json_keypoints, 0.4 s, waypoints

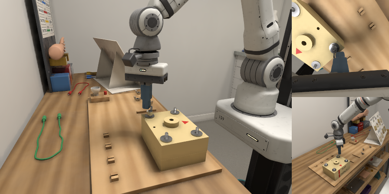R 529 40 115, -1 0 -100, 76 -65 -1, 0. Camera 692 520 328, -30 -89 -35, -95 32 0
{"arm": {"points": [529.9, 39.6, 235.1, 521.5, 46.1, 115.2, 536.7, 33.1, 115.1]}}

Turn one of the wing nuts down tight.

{"arm": {"points": [505.6, 63.4, 235.1, 497.0, 68.7, 115.1, 513.9, 58.1, 115.1]}}
